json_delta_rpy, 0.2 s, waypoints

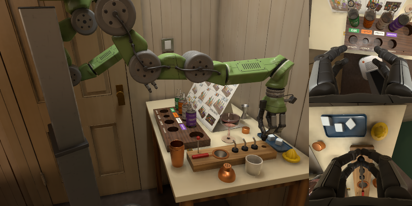R 580 -420 102, 0 0 -100, -38 -93 0, 0, tips 18 -5 146, 18 8 146, -18 10 147, -18 -8 147. L 360 125 216, 40 -13 -91, -31 -95 0, 64, tips 18 40 146, 18 -40 146, -18 -39 146, -18 40 146. Base. Camera -155 -800 529, 46 81 -36, 85 -52 -7

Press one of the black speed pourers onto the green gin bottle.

{"right": {"position": {"x": 0.1, "y": 35.5, "z": 46.0}, "rotation": {"roll": 1.1, "pitch": -0.4, "yaw": 6.0}, "thumb": {"thumb_x": 0.0, "thumb_y": 2.0, "thumb_z": -1.0}, "index": {"index_x": 0.0, "index_y": -4.2, "index_z": -1.8}, "middle": {"middle_x": 0.0, "middle_y": -6.3, "middle_z": -2.4}, "ring": {"ring_x": 0.0, "ring_y": 7.2, "ring_z": -2.4}}, "left": {"position": {"x": -0.9, "y": 0.1, "z": 0.1}, "rotation": {"roll": 0.0, "pitch": 0.0, "yaw": 0.1}, "thumb": {"thumb_x": 0.0, "thumb_y": 0.2, "thumb_z": 0.0}, "index": {"index_x": 0.0, "index_y": -0.3, "index_z": 0.0}, "middle": {"middle_x": 0.0, "middle_y": -0.3, "middle_z": 0.0}, "ring": {"ring_x": 0.0, "ring_y": 0.3, "ring_z": 0.0}}, "base": {"forward": 0.0, "left": 0.1, "turn_left": 0.0}}
